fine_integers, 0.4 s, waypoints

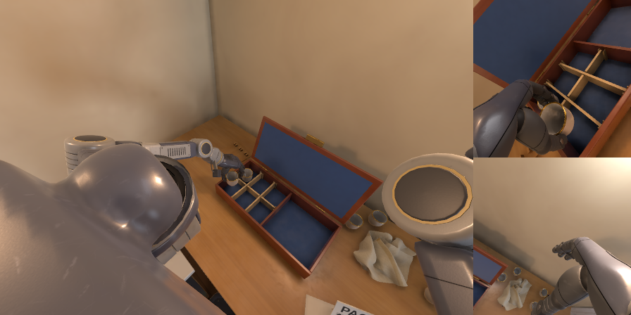R 558 -80 1441, 0 0 -100, 100 0 0, 96, tips 15 -12 123, 21 106 124, 4 106 125, -13 107 122, -28 104 102. L 421 418 902, 0 0 -100, -92 40 0, 50, tips 15 -12 124, 24 -77 125, 6 -77 125, -10 -43 56, -22 -41 51. Base. Head 45 47. Camera 90 59 1561, 48 48 -74, 71 -70 0
55823,-8026,144089,22216,22209,-52,9600,1494,-1205,12306,2112,10564,12424,394,10632,12533,-1255,10667,12163,-2816,10435,10223,42078,41806,90204,-17246,26243,6,4967,1507,-1199,12430,2362,-7658,12542,632,-7675,12499,-1000,-4258,5608,-2163,-4146,5121,0,0,0,7890,8252

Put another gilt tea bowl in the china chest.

55823,-8024,144090,22217,22210,-49,9600,1492,-1200,12307,2112,10562,12425,393,10631,12533,-1256,10666,12164,-2816,10434,10224,42065,41815,88444,-17245,26245,5,3462,1570,-2720,12256,2268,-6910,12450,625,-6823,12300,-1052,-4214,5643,-2092,-4063,5202,-12,-2,-2,7872,8248
